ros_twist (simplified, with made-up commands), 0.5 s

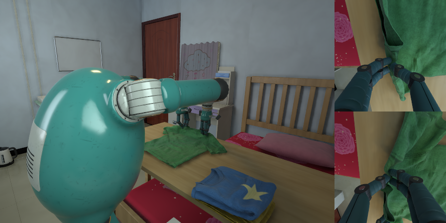R 611 -59 884, 10 7 -99, -97 -20 -11, 0, tips 0 -8 146, 12 5 147, -12 4 148. L 605 114 884, 10 -6 -99, -99 11 -11, 0, tips 0 6 146, 12 -5 147, -12 -6 148. Base. Camera -276 -666 1273, 66 71 -24, 73 -68 1

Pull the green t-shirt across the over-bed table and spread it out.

right_twist: {linear: {x: 0.054, y: 0.000, z: -0.021}, angular: {x: 0.02, y: -0.03, z: -0.22}}
right_gripper: {position: 0.000}
right_thumb: {thumb_x: 0.000, thumb_y: 0.000, thumb_z: 0.000}
right_index: {index_x: 0.000, index_y: 0.000, index_z: 0.000}
right_middle: {middle_x: 0.000, middle_y: 0.000, middle_z: 0.000}
left_twist: {linear: {x: 0.055, y: 0.004, z: -0.021}, angular: {x: -0.02, y: -0.02, z: 0.22}}
left_gripper: {position: 0.000}
left_thumb: {thumb_x: 0.000, thumb_y: 0.000, thumb_z: 0.000}
left_index: {index_x: 0.000, index_y: 0.000, index_z: 0.000}
left_middle: {middle_x: 0.000, middle_y: 0.000, middle_z: 0.000}
cmd_vel: {linear: {x: 0.000, y: 0.000}, angular: {z: 0.000}}
